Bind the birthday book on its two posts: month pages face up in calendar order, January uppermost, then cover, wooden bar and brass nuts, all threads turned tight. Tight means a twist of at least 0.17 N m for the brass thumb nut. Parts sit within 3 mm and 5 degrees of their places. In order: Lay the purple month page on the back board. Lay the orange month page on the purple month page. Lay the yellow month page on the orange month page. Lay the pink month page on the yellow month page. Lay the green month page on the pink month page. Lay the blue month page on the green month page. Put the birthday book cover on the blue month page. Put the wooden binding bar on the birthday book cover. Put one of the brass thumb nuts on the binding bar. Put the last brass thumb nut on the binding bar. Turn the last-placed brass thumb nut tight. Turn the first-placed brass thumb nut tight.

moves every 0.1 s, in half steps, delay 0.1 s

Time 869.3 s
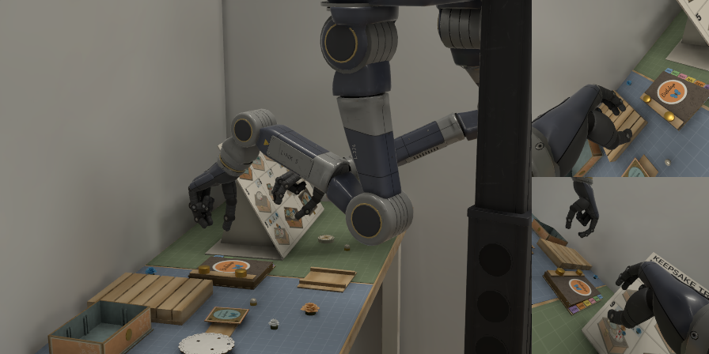C514 R510637742437577485426436482047t515516625i524578625m506578625r490540566l479539559e632587751 L468629681500600500580500441034t516478624i523429625m506429625r490460566l478461559e542609619

R512496511
hold
hold
hold
hold
L502496496
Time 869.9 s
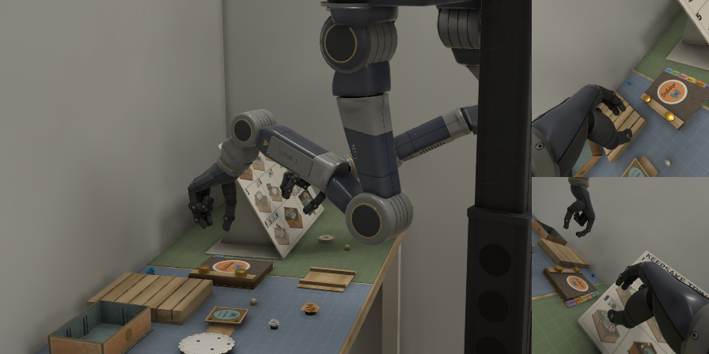C514 R511636744438577484426436482047t515516625i524578625m506578625r490540566l479539559e633586751 L468629681500600500580500441034t516478624i523429625m506429625r490460566l478461559e542609619

R499500497
hold
hold
hold
hold
